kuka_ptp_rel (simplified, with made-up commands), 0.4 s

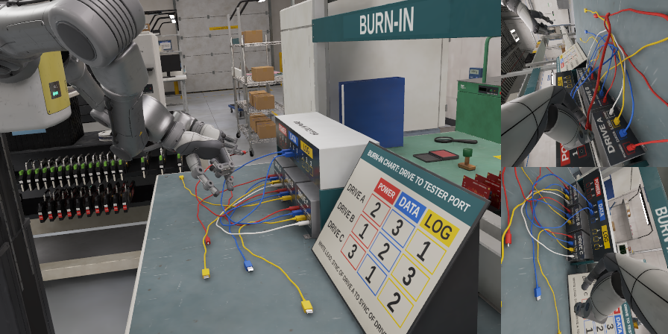R joints 76 68 -125 137 -7 -72 76, 513 -261 207, 35 -46 -82, 80 60 0, 15, tips 15 28 134, 17 72 136, 7 47 80, -11 44 71. L joints 9 53 -43 109 -11 -16 -11, 614 260 156, 87 14 -48, -18 98 -5, 1, tips 16 -37 135, 17 -60 135, 7 -49 67, -11 -46 60. Torso joints 908. Base. Camera 459 -1205 523, 12 95 -28, 99 -15 -7

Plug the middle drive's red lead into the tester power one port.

L: PTP_REL {A1 15.89, A2 7.14, A3 -12.50, A4 -10.99, A5 9.71, A6 17.76, A7 -0.57}
L: GRIP(0.0)
L: SET_thumb({thumb_x 1.0, thumb_y -4.9, thumb_z -2.0})
L: SET_index({index_x 1.6, index_y 4.6, index_z -2.2})
